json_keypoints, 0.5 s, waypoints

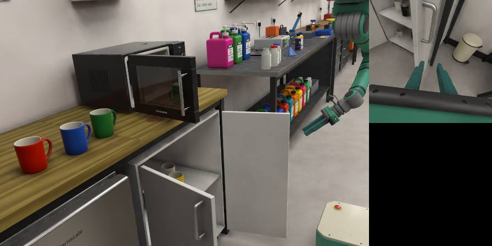R 228 14 714, 73 30 -61, 39 -92 2, 36. Camera -126 1673 1380, 52 -78 -33, -84 -53 -8
{"arm": {"points": [140.4, -22.1, 787.6, 217.2, 39.5, 713.5, 239.2, -11.8, 714.8]}}

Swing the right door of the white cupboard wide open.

{"done": true}
